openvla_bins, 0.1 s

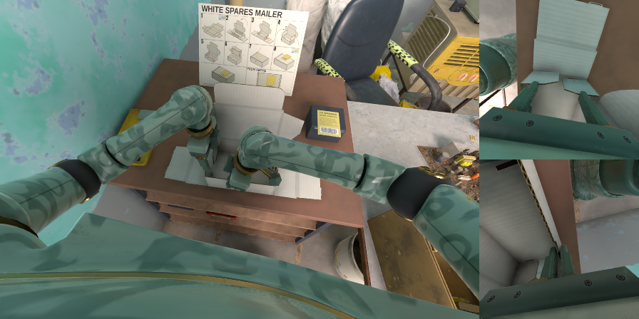R -26 65 599, -33 44 84, -19 84 -51, 8. L -92 -14 624, 7 52 85, 20 -84 50, 79. Base. Head 13 59. Camera 613, 0 -51 -86

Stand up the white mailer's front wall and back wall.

130 120 116 128 129 129 20 128 128 128 128 128 128 184 128 128 128 128 128
